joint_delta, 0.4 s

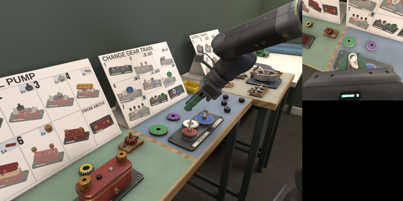R joints 5 9 107 37 39 118, 474 -4 119, 52 33 -79, 54 -84 0, 26. Torso joints 377. Camera 57 524 442, 69 -59 -42, -65 -76 -1

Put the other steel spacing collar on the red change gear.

R458480564526453481475
